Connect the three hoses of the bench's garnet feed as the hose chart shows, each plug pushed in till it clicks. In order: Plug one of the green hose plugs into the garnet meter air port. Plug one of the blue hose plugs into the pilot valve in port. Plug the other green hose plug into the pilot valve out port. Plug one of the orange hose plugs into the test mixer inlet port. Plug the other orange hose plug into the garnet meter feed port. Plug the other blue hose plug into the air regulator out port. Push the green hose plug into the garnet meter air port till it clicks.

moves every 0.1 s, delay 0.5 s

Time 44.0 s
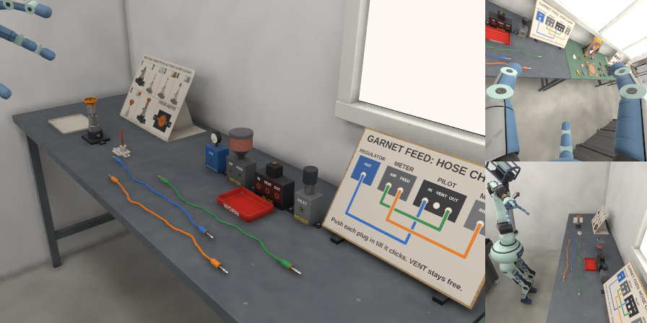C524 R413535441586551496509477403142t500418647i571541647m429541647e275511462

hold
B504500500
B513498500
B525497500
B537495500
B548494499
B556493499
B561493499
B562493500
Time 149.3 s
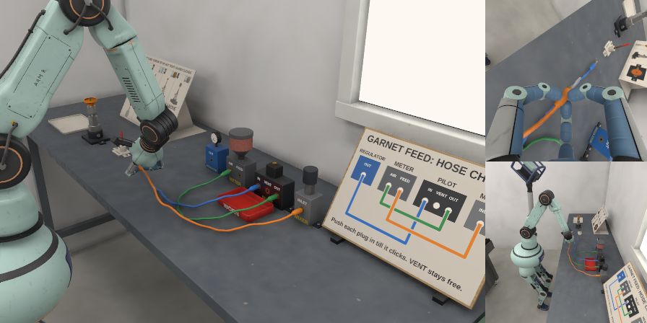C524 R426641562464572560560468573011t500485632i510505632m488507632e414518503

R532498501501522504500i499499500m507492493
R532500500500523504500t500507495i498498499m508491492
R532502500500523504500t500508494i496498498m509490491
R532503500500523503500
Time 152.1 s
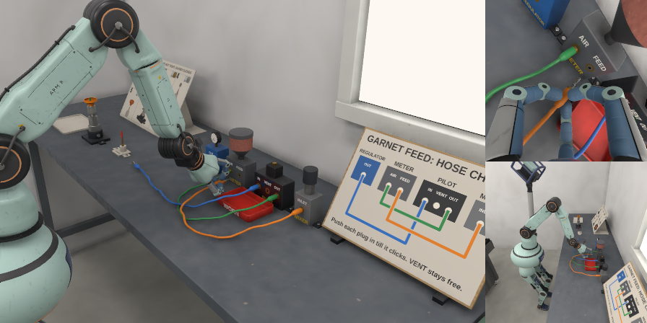C524 R485658563543571556586487450011t500485632i511505632m488507632e429533512

R504501503
R502500502t500507495i499500500
R503500502m506492494
R503500502t500506496
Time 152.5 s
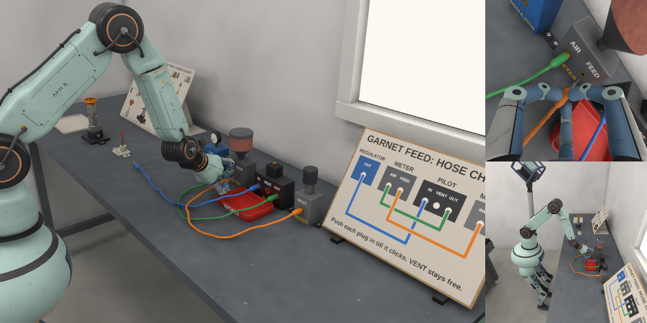C524 R489658567547567558585485449011t500485632i511505632m488507632e431536513

R502500502
hold
hold
hold
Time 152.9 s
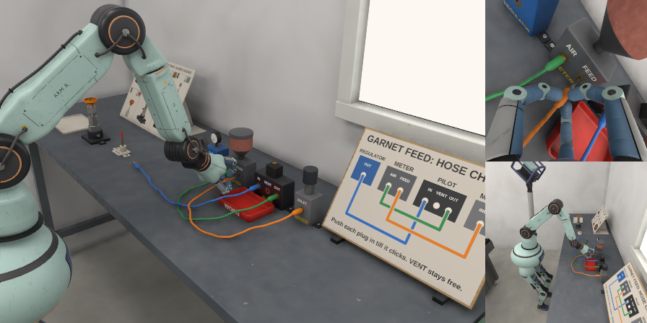C524 R491658568547566558585485449011t500485632i511505632m488507632e431536514

hold
hold
hold
hold
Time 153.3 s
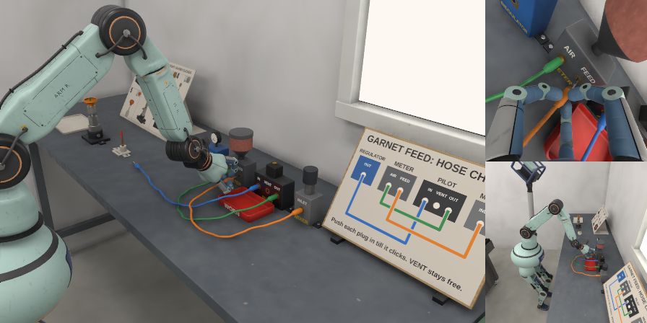C524 R491658568547566558585485449011t500485632i511505632m488507632e431537514

hold
hold
hold
hold
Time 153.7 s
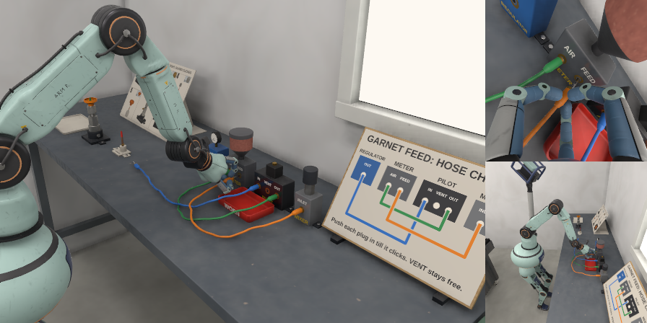C524 R491658568547566558585485449011t500485632i511505632m488507632e431537514

hold
R502500501t500508495i498499499m508491492
R503500502500499499500t500512491i491495493m514488486
R503500502t500515488i486492489m518485481
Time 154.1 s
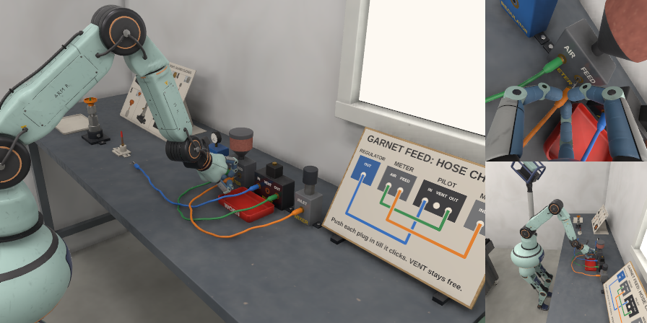C524 R491658568547566558585485449011t500485632i511505632m488507632e431537514

R504500503
R504500504t499516488i490495495
R505500504t499517486i492496497m520485479
R507500505501500500500t499519484i493496498m522484476
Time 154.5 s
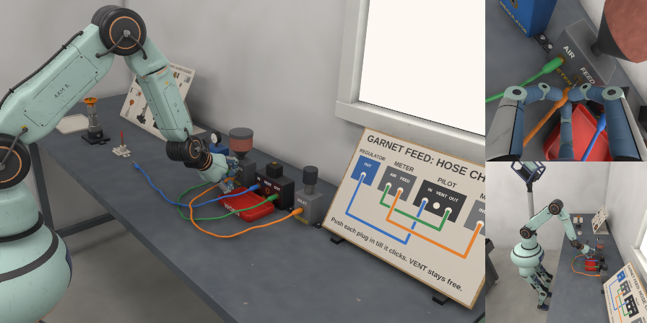C524 R492658569547566559585485449011t500485632i510505632m488507632e431537514

R507500506t499520483i493496498m523484474
R507500505t499519483i494497500m523484475
Rt499514489i496498501m518488483
R502501502t500505496i498499500m507495495
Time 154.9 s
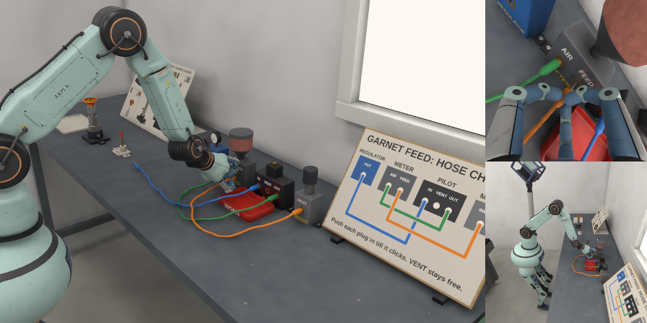C524 R493658569547566559585485450007t500485632i505502626m487506632e432538514

R500501500500500499500t500499500i501500500m499500500
R498502499498501495500t500497500i503502500m497502500
R496504498496501492500t500495500i505503500m495503500
R494504498495501490500t500494500i510506504m494504500
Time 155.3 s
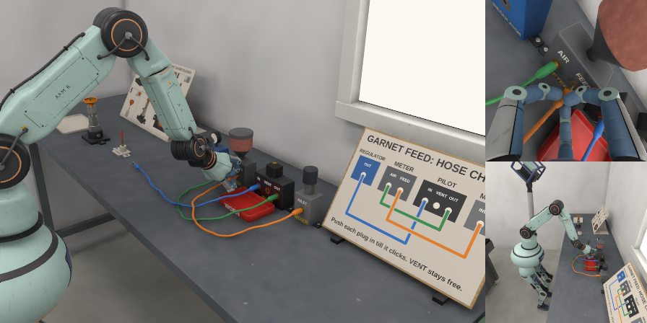C524 R494657570547566559585485450007t500485633i504502626m487506632e432538515

R495504497495501489500i512508506m493504501
R496504497495501490500t500499500m493504501
R496504497496501493500i505503503m493503502
R497503498497501495500
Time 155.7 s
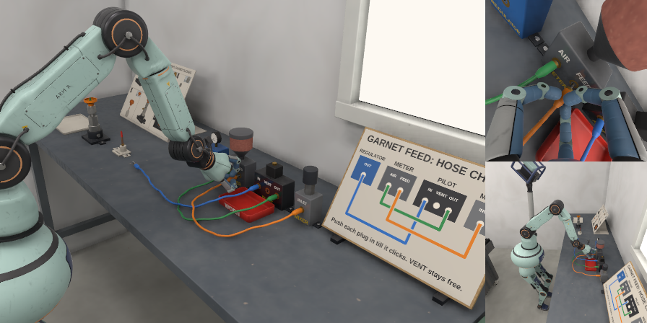C524 R494658570551565557584478450012t500482633i507503626m486508632e431538516

R498502499i500500501
R499501499499500499500m497499501
Rm499499501
Rm499498501
